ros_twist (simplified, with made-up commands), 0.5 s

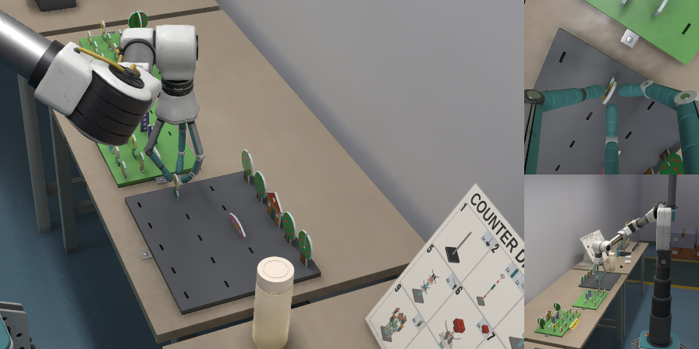R 506 -175 55, 0 0 -100, 99 -10 0, 18, tips 0 -15 199, 14 8 199, -13 8 199. Base. Camera -99 -1442 1124, 43 67 -60, 86 -50 5

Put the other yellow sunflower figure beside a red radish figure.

twist: {linear: {x: -0.001, y: 0.001, z: -0.005}, angular: {x: 0.00, y: 0.00, z: 0.00}}
gripper: {position: 0.010}
thumb: {thumb_x: 0.000, thumb_y: 0.010, thumb_z: 0.000}
index: {index_x: -0.008, index_y: -0.004, index_z: 0.000}
middle: {middle_x: 0.007, middle_y: -0.006, middle_z: 0.000}
cmd_vel: {linear: {x: 0.000, y: 0.000}, angular: {z: 0.000}}
